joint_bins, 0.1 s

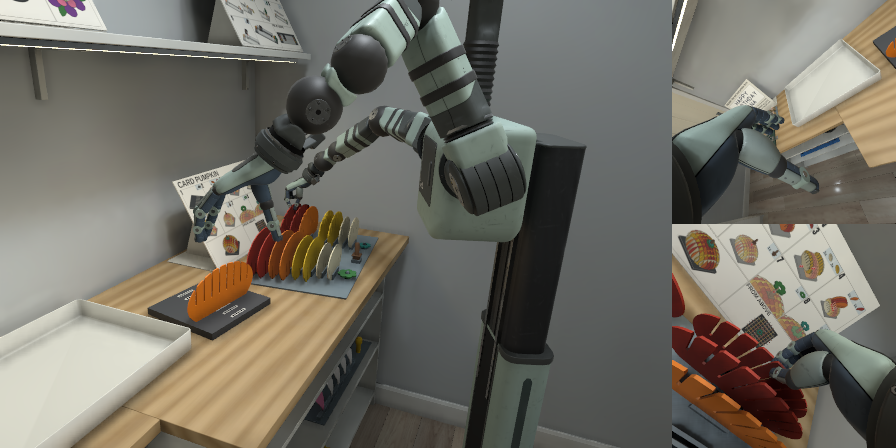R joints 110 69 12 53 -3 -22 -58, 470 -668 126, 4 0 -100, 97 -23 4, 0, tips 13 35 104, 19 46 105, 5 45 105, -8 34 53. L joints 154 -13 -58 122 -55 -10 -15, 440 348 386, 0 0 -100, -100 0 0, 81, tips 13 10 103, 18 -89 104, 3 -89 105, -11 -90 102. Torso joints 818. Base. Camera 307 961 607, 0 -95 -31, -100 -2 4

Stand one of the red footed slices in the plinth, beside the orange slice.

149 129 117 134 138 127 122 0 128 128 128 128 128 128 128 128 128 128 128 128 128 128 128 128 128 128 128 255 128 128 128 128 128 128 128 128 128 128 128 128 128 128 128 128
